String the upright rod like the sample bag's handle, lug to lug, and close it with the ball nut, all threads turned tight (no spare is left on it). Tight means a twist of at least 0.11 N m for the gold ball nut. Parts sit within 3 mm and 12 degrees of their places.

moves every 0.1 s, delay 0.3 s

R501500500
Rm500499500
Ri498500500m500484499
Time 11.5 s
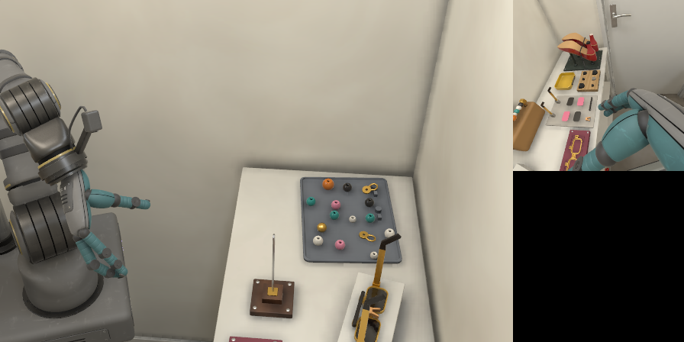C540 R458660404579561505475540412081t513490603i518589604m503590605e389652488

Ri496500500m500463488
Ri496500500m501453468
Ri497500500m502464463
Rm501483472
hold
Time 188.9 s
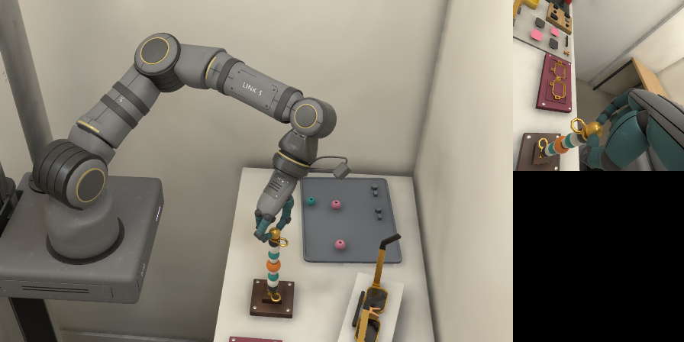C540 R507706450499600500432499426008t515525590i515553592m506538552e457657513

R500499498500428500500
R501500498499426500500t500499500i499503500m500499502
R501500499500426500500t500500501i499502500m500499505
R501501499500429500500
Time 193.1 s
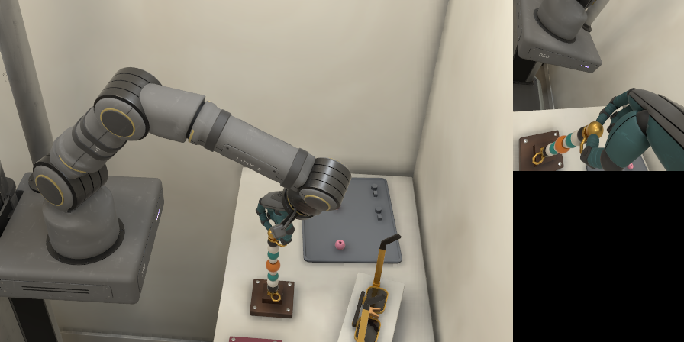C540 R508706450500600500457500590007t514525590i516552591m506537557e451638452

R501500498500574499500
R500500498500575499500
R499500498500575499500m500501498
R499500498500575500500
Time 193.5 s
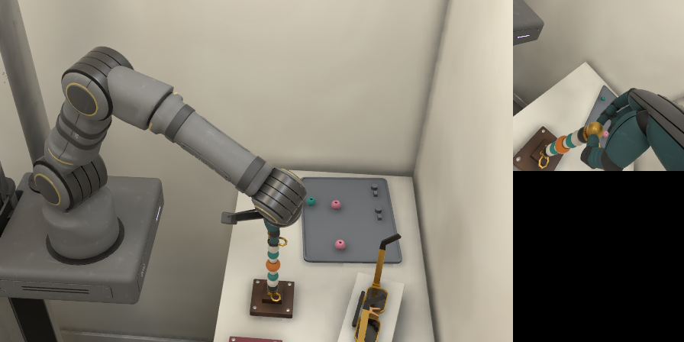C540 R508706450500600499522501597007t514525590i515552591m506537555e442632455

R499500499500574500500
R499500499500571499500
R500500499500564499500e473499534
R501500499499559498500
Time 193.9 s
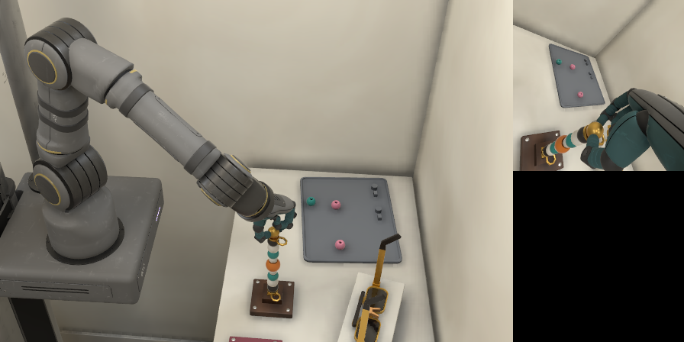C540 R508706449499600500591501541008t514525590i515552592m506538553e423625469

R501499499499556499500e497504545
R501499500499555499500
R501499500500558499500e518517567
R501500500500563499500
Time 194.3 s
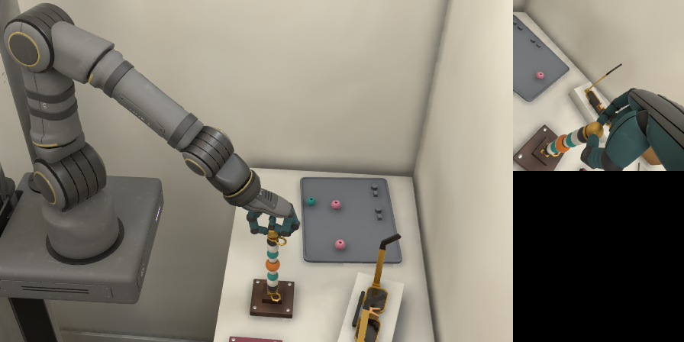C540 R507706449499600500597501475008t514525590i515552592m506538553e416625480

R500502500500569500500
R500504500500573500500
R499504500500575501500
R499504500500575500500
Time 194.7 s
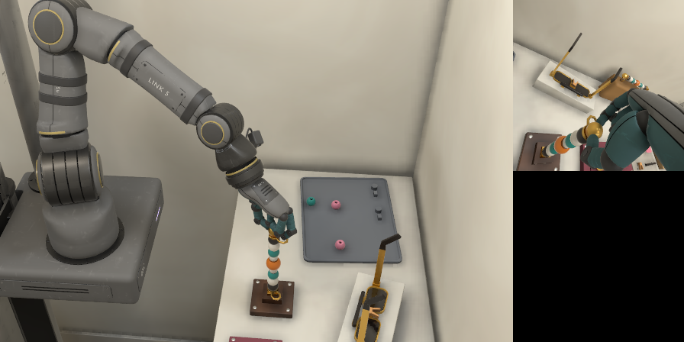C540 R507705450500600500562500421008t514525591i515552592m506538553e423632502

R500503500500575500500
R500502501500575500500
R500501501500569501500
R500501500500550501500
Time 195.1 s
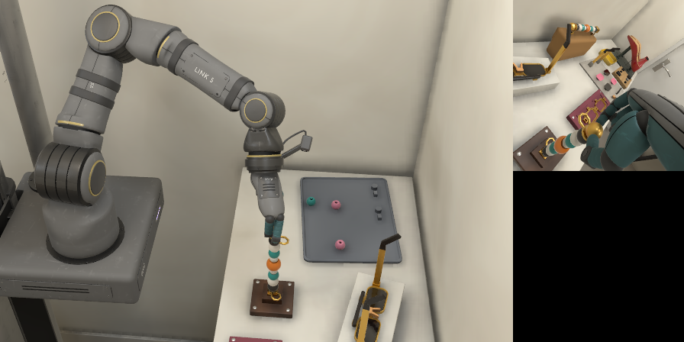C540 R507705450500600500496500400008t514525591i515552592m506538553e436644515

hold
R499500500
hold
hold
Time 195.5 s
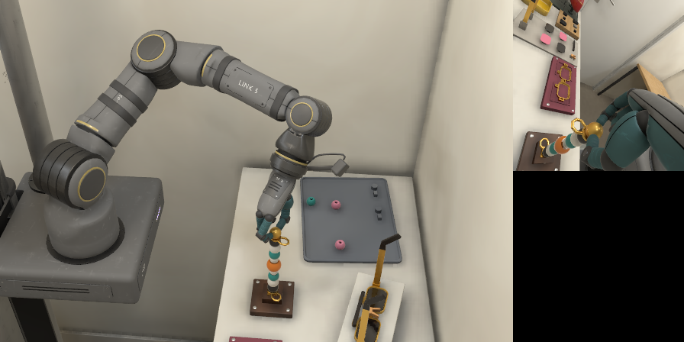C540 R507706450500600499431500427008t514525590i515552592m506538553e457657513

hold
R500500499501498500500t501506498i501494497
R500500499500494500500t500502499i500498499
R500500499500485500500t500499500i500501500
R500500499500473500500t500498500i500501500
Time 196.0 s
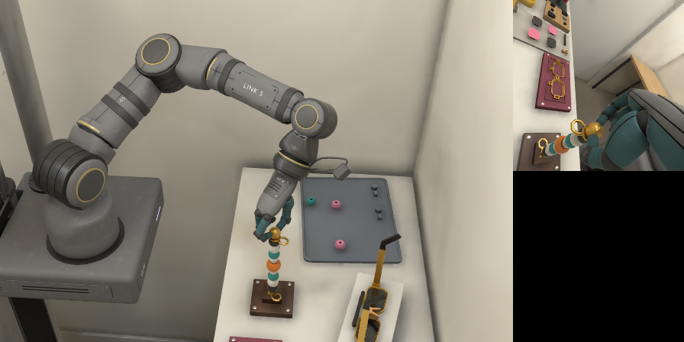C540 R507706450500600500429500429008t514525590i515552592m506538553e457657512

R500500498501456500500t500497500i500502500
R500500498501442500500t499497500i500502500
R500500498500432500500t499495500i499506500m500499502
R500500498500428500500t499498500m500499505
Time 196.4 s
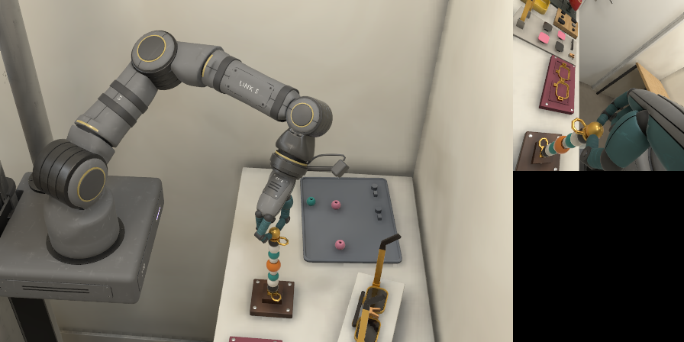C540 R507706450500600500439500421010t514524590i515554592m506538553e454656514

R501500498499427500500t500499500m500498506
R501500499500427500500i500501499m500499506
R502501499500429499500m499500505
R502502499500432499500
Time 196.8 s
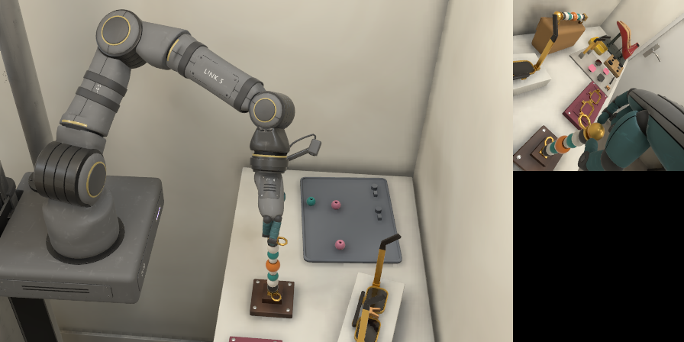C540 R507705450500600501501501400016t514519590i514558592m506537555e438645515

R501504499500437500500
R501505499499441500500m500500501
R501505499499445501500
R501504499499444500500
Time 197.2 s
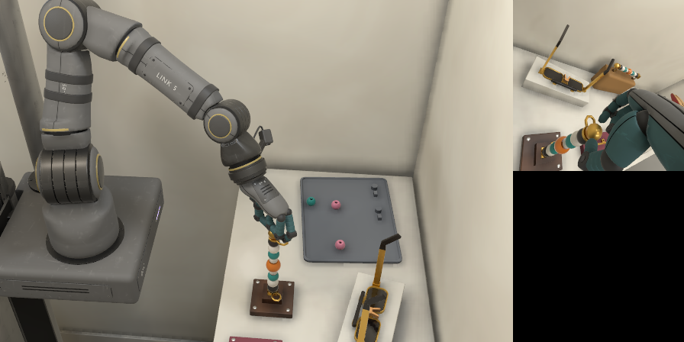C540 R508704450501600501577500436016t514519590i514559591m505536561e418627490

R502502498499442500500
R502500499500437499500
R503499499500433498500
R502498499500429498500
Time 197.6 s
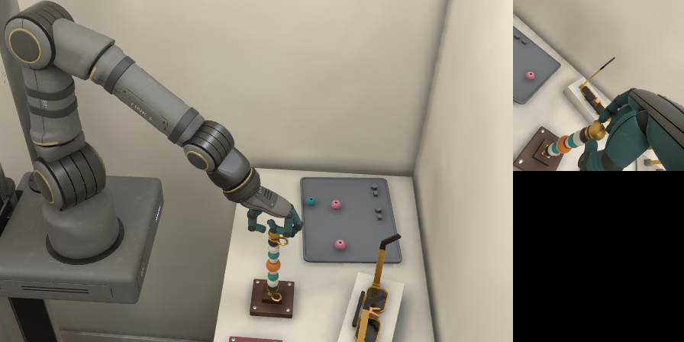C540 R507706450499600501600501492016t514519590i514559591m505536562e418624475

R502499499500427498500
R501499499501426499500
R500500500501426500500
R499500500501426500500
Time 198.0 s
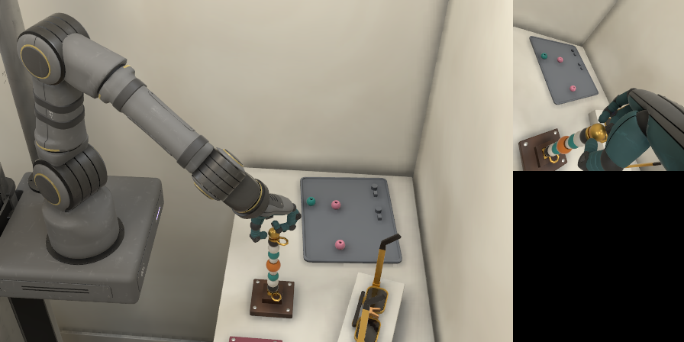C540 R508706450499600500586501551016t514519590i514559591m505536562e426625467

R499500500501426500500
R499500500501426500500
R500500500500427501500
R500499500500439501500
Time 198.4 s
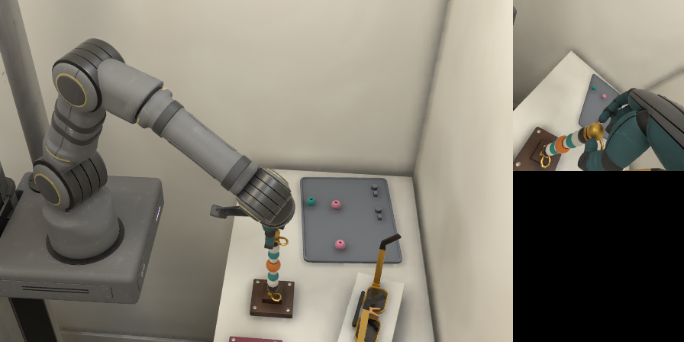C540 R508706450500600499522501598016t514519590i514559591m505536562e440631457

R500499500500461501500
hold
R500500500500493500500
hold
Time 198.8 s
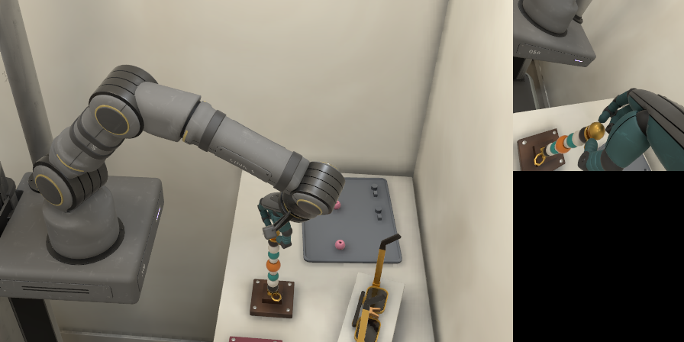C540 R508706450501600500447500585016t514519590i514559591m505536562e453639452

hold
hold
Rt501505500i501496500
hold
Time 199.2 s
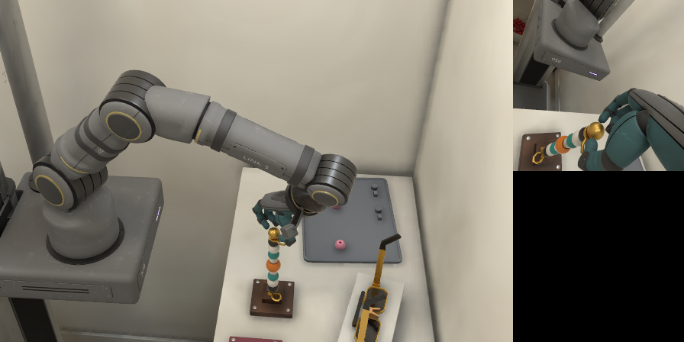C540 R508706450500600500433500574016t514519590i514559591m505536562e455640452

Ri501496500
Ri500496501
Ri500496501
Rt500497500i499500500
Rt500501499i500498498m500500499
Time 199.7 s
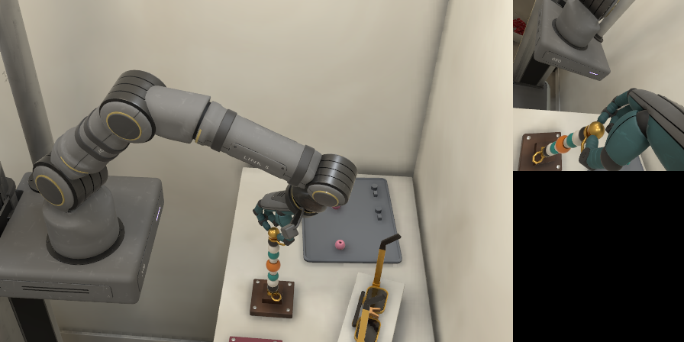C540 R508706450500600500433500574010t515524590i515555591m505536562e455640452

Rt500506497i501495496m500500497
Rt500508497i501492496
Rm500500497
R500499500500506500500t501508497i502492497m500500497
R500499500500517500500
R500499499500534500500m500500497
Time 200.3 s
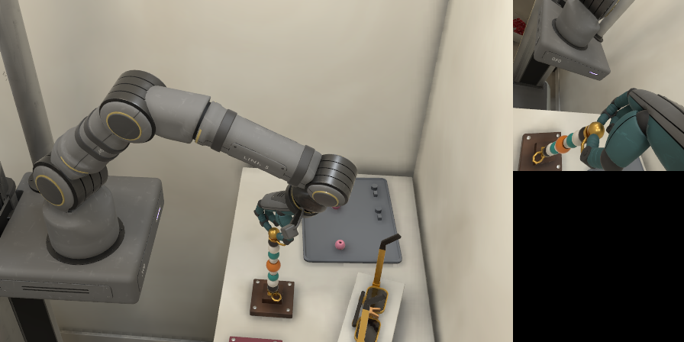C540 R508706450500600500433500574007t514525590i515553590m505536559e455640452

R500500499500551500500i501491497
R500500499500564500500
R500500499500571500500m500500498
R501500498500573500500
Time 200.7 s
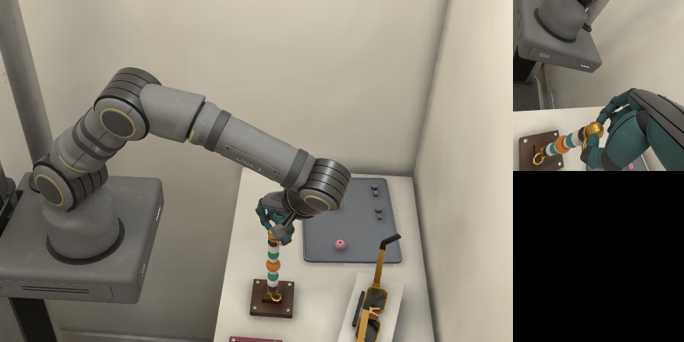C540 R508706450500600500450500587007t514525590i516553591m505536556e453639452

R501500498500574500500
R500500498500575500500m500501499
R499500498500575499500
R499500498500574499500
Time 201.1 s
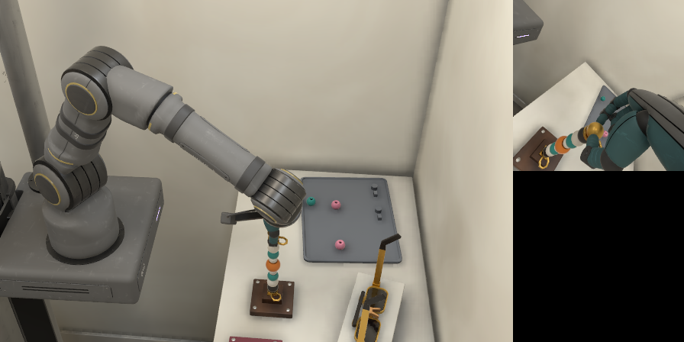C540 R508706450500600499523501597007t514525590i516552591m505537554e442632455

R499501498500574500500
R499501499500571500500
R499500499499565499500e472499535
R500500500499558499500e484502539
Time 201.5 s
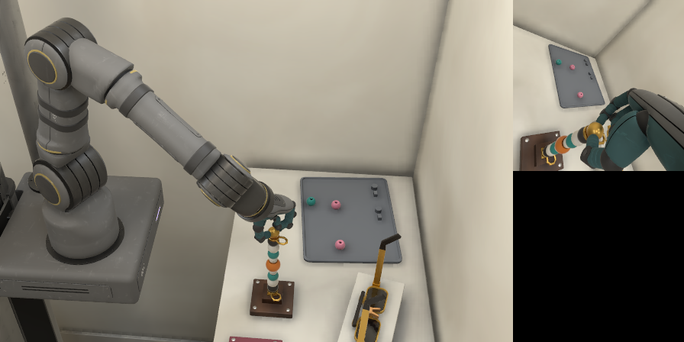C540 R508706449499600500591501542008t514525590i516552591m505537553e424625469

R501499500499555499500
R502499500499555499500
R501499500500558499500e518517566
R501499499500563499500
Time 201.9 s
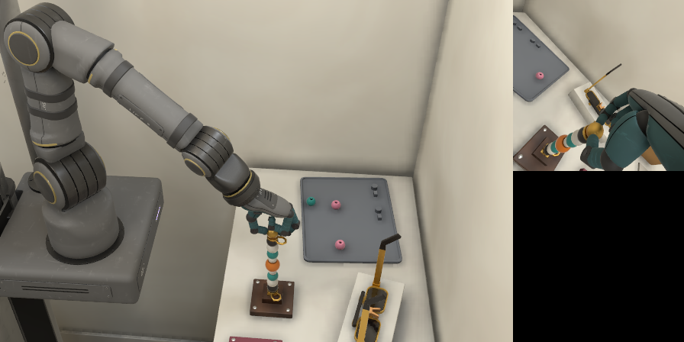C540 R507706449499600500597501475008t514524590i516552591m505537553e416625480

R500502499500569500500
R500504500500573501500
R499505500500575501500
R499504500500575501500
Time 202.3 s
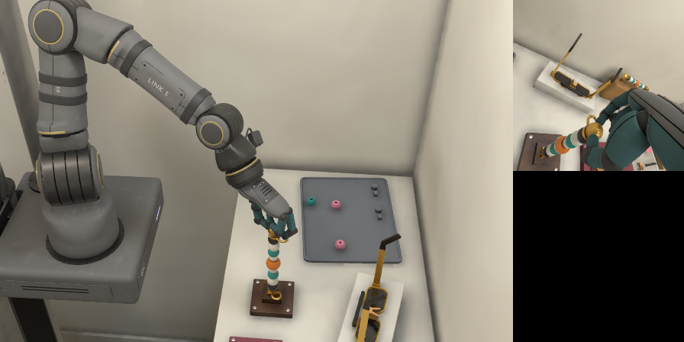C540 R507705449501600500562500422008t514524591i516552592m505537553e423632502

R500503500500575500500
R500502501500575500500
R500501501500570500500
R499501501500550501500
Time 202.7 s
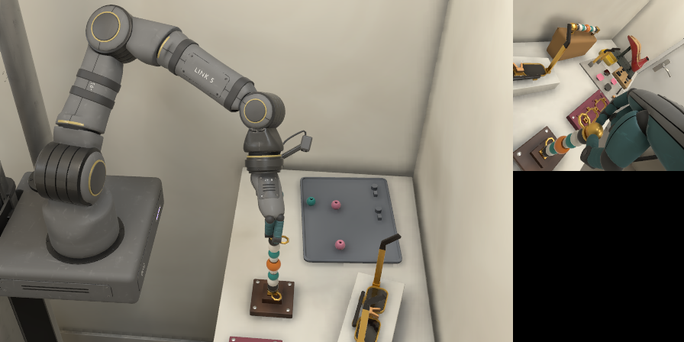C540 R507705450500600500496500400008t514524591i516552592m505537553e437644515

hold
hold
Rt502509496i501492496
hold
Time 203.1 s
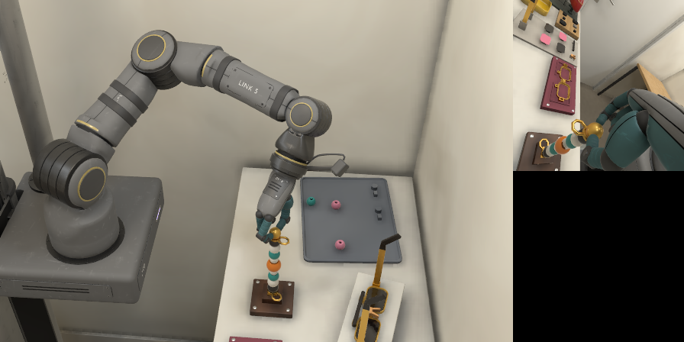C540 R507706450500600499433500426008t514524590i516552591m505537553e455656514

hold
hold
R500500499501498499500t501508497i501493497
R501500499501494499500t500503499i500497499
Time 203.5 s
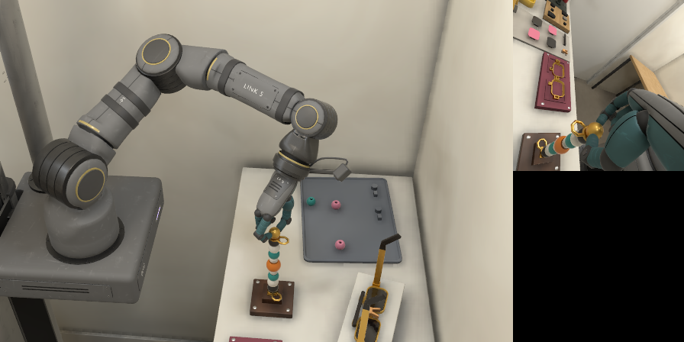C540 R507706450499600500429499429008t515525590i515552591m505537553e458658512

R500500499501485500500t500499500i500501500
R500500499500473500500
R500500498500456500500t499498500i500502500
R500500498500442500500t499497500i500502500
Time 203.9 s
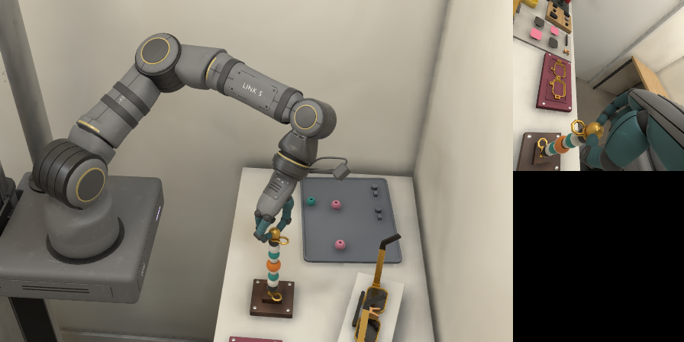C540 R507706450500600500433500426008t515524590i515553591m505537553e456657513

R500500498500432500500t499495500i500504500
R500500498500428500500t500497500
R500500499500427500500i500503500m500499502
R501500499500427500500i499502500m500500505
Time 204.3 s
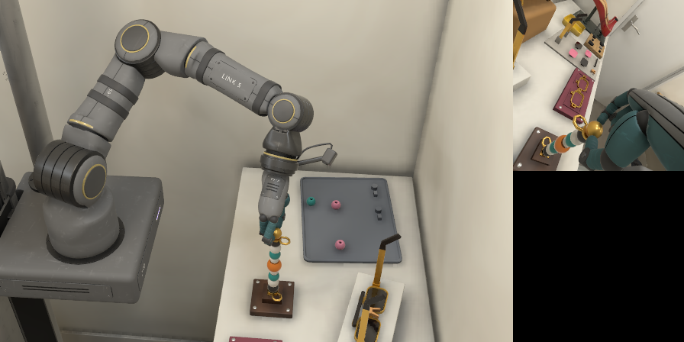C540 R507706450500600500472500404012t515522590i515555591m505537553e448652516

R501500499499429500500m500499506
R502501499500432499500t499501500m500500505
R501503499500436500500m500500504
R501506499500441500500m500500503
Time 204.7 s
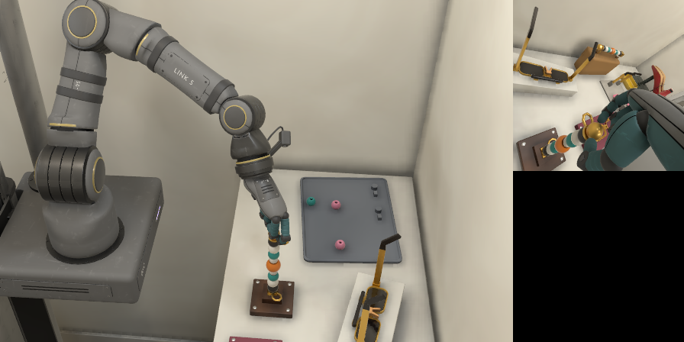C540 R507705450500600501556501417016t515519590i514559591m505537557e425633504

R501506498499444500500
R501505498499444500500
R502502498499442500500
R502500499499438499500
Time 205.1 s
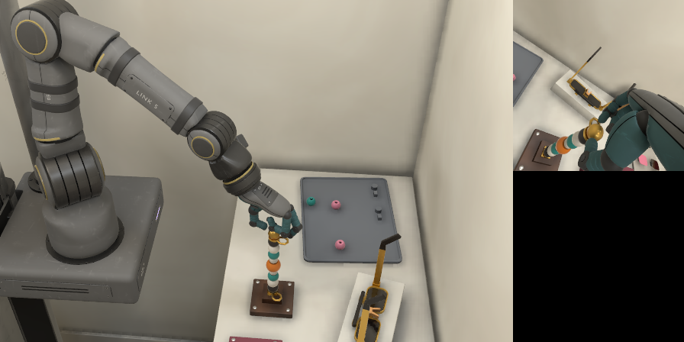C540 R507706450500600501595501470015t514520590i514559591m505536562e416625480

R503498499500433498500
R502498500500429498500
R502499500501427499500
R501500499501426499500
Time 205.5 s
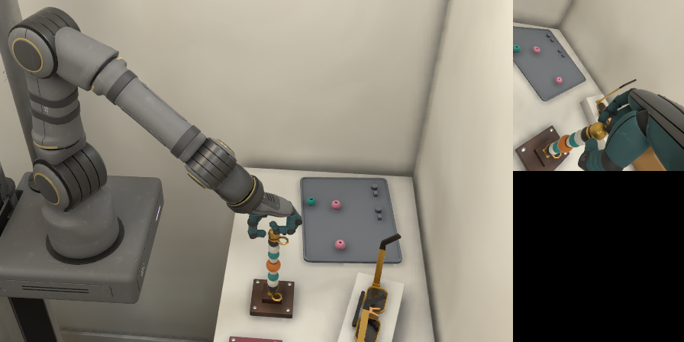C540 R507706450498600500597502525015t514520590i514559591m505536562e420624472

R500500499501426500500
R499500500501426500500
R499500500501426500500
R499500500501426500500
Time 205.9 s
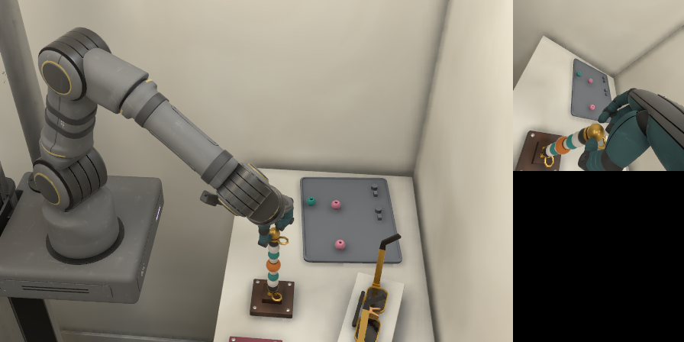C540 R508706450500600499541500591015t514520590i514559591m505536562e437629459

R499500500500427500500
R500499500500439500500
R500499500500460501500
hold
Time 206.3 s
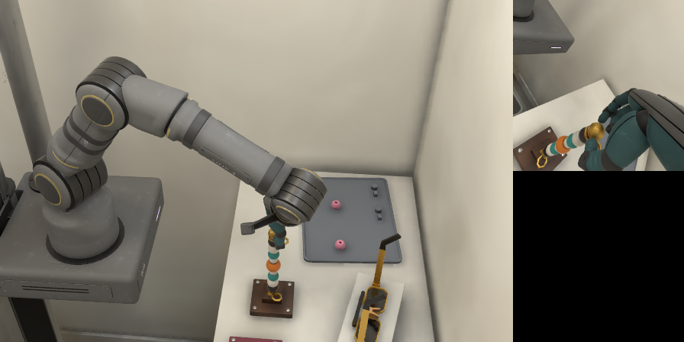C540 R508706450501600500462500593015t514520590i514559591m505536562e450637452

hold
hold
hold
hold
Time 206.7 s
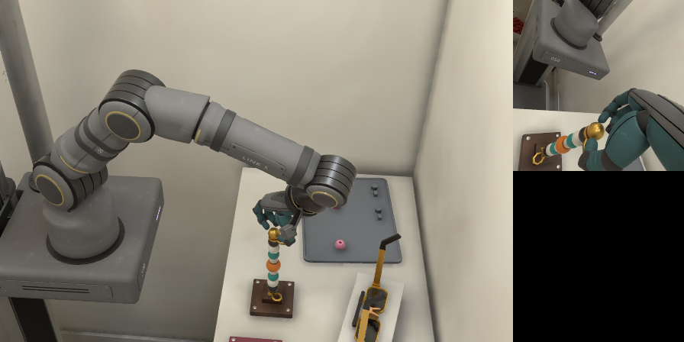C540 R508706450500600500433500574015t514520590i514559591m505536562e455640452

Rt501505500i501495500
Rt501509500i501492500
Rt501505498i501495498
Rt501511495i502490495m500500498
Rt501513494i502488493m500500497
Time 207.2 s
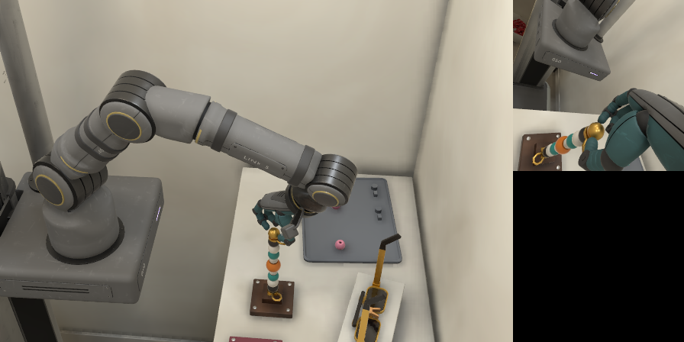C540 R508706450500600500433500574012t514522591i515557592m505536562e455640452

Rt501510496i501490496
R500500500500506500500t501512495i501488495m500500497
R501501500500518500500i502488494
R501501499500534500500t502514493i503486493m500500497
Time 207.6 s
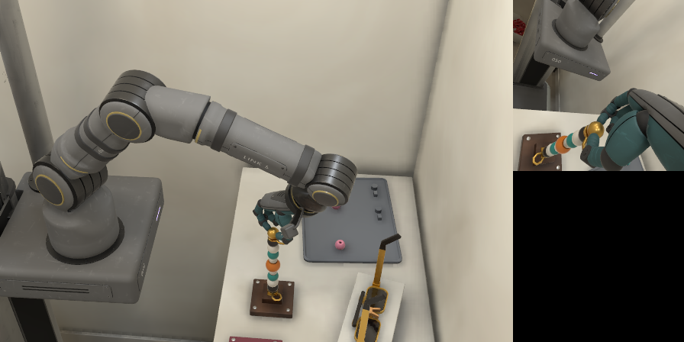C540 R508706450500600500433500574007t514526590i515554591m505536559e455640452

R501501499500551500500
R500501499500564500500
R500501499500571500500t502515492i502484491m500501498
R500501498500574500500
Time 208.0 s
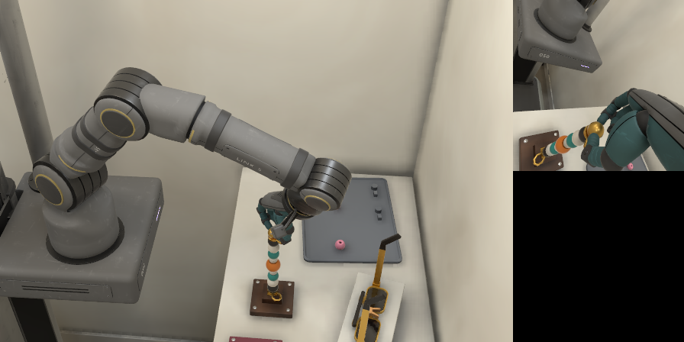C540 R508706450500600500450500587007t514526590i516554591m505537557e453639452

R501501498500575500500t502517491
R501501498500576499500
R500501498500576499500t503518490i504483490m500500499
R499501498500575499500
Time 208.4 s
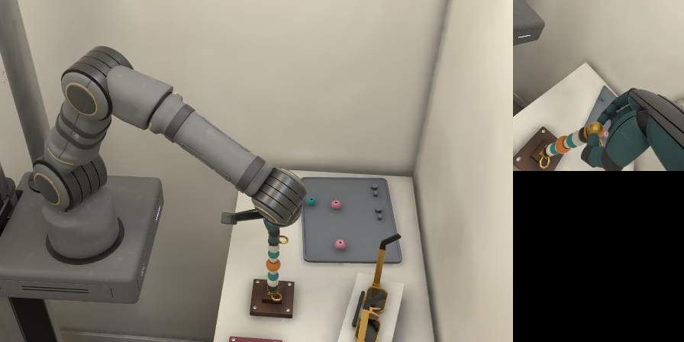C540 R508706450500600499522501598007t514526590i515554591m505537555e442632455

R499501498500575500500t503519489i504482489
R499501499500571499500
R499501499500565499500e472499535
R500501500500559498500
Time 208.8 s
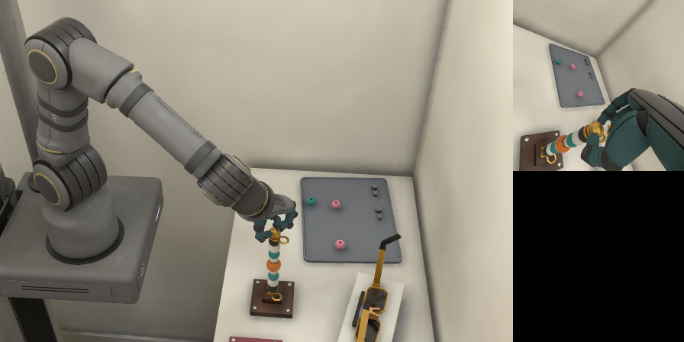C540 R508706449499600499591501542007t515526590i515554591m505537554e424625469

R501500500500556498500e497506546
R501500500499555499500
R501500500499557499500
R501500499499563500500e530530578
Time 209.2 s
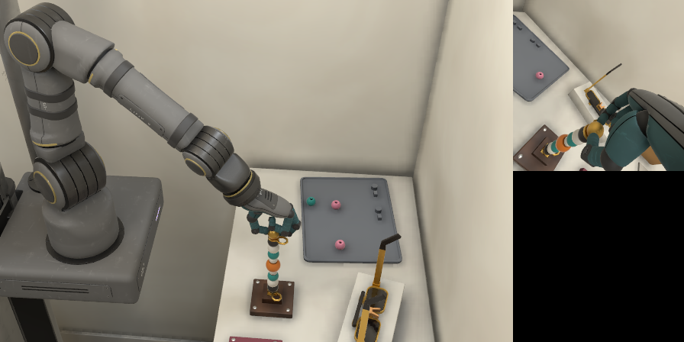C540 R507706449499600500598501482007t515526590i515554591m505537554e417624477

R500501499500569500500
R500503499500573500500
R499504500500575500500
R499504500500575500500
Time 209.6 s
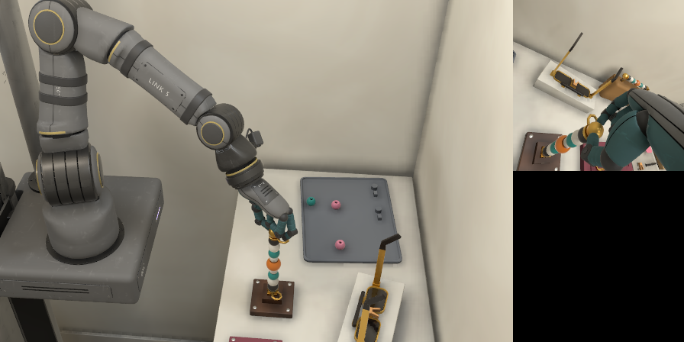C540 R507705449500600500569500428007t515526591i515554592m505537554e420629495

R500503501500575500500
R500503501500575501500
R500502501500570501500
R500501500500550501500
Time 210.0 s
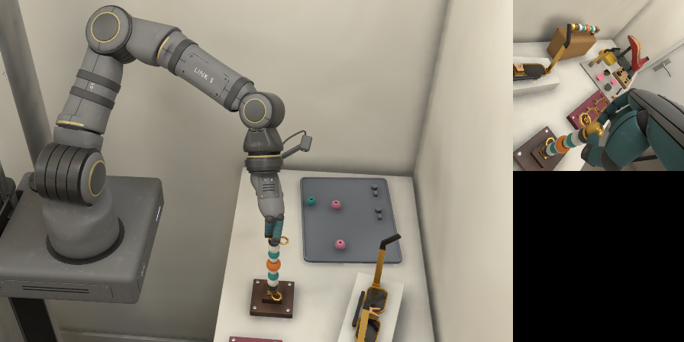C540 R507705450501600500496500400007t515526591i515554592m505537554e437645515

hold
hold
hold
hold
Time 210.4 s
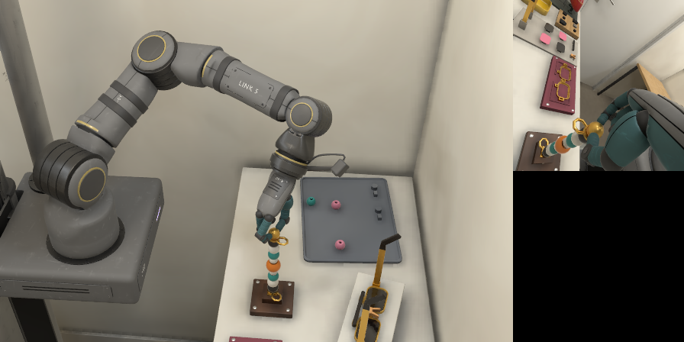C540 R507706450500600500431500427007t515526590i515554592m505537554e457658513

hold
R500501499500498500500t501514493i503486493m500500499
R500501499500494500500t500504498i501495498m500500499
R500501499501485499500t500499500i499500500m500500501
R500501499501473499500t500498500i499502500m500500501
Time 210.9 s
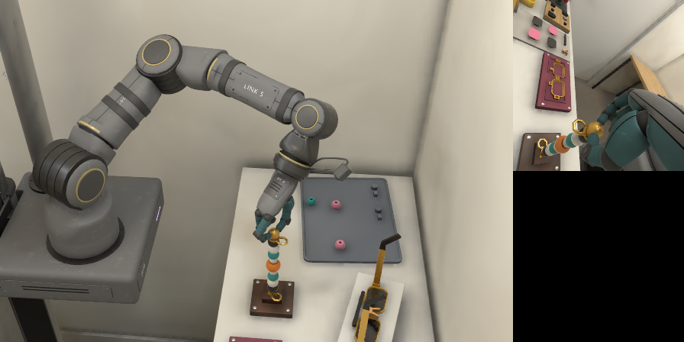C540 R507706450499600500429499429007t515526590i515554592m505537554e458658512

R500501499501457499500t499498500i499503500
R500500499501443500500t499497500i499503500
R500499499500435500500t499496501i499504500
R500499498500432500500t500497500i500503500m500500501
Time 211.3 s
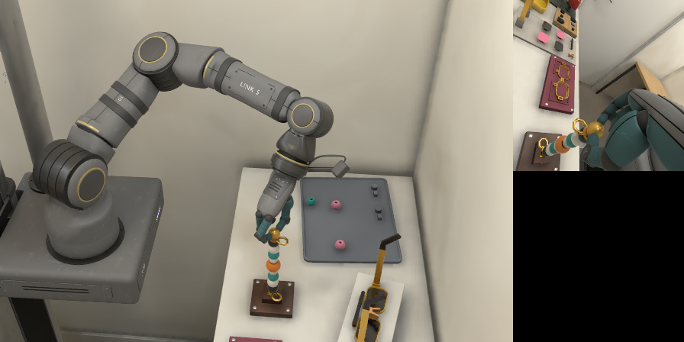C540 R507706450500600500442500419009t515525590i515555592m505537554e452655515

R500500498499431500500t500498500m500499504
R500500498500431500500t500499500m500499506
R501501499500430500500t500499500m500499506
R501501499500431500500m500500504
